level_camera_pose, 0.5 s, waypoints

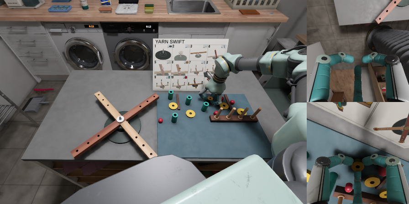R 311 618 531, 0 100 0, 99 0 -13, 24, tips 0 -20 131, 17 10 131, -18 9 132. L -435 333 121, 0 100 0, 91 0 42, 22, tips 0 19 133, 17 -10 133, -16 -10 133. Base. Head -24 50. Camera 628, 0 77 64, 100 0 0
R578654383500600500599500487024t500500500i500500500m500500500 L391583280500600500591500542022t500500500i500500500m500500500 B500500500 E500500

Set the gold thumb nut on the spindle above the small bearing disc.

R567639379500600500600500502009t500505497i491496495m509495495 Lt500501500m500499500 B499500500
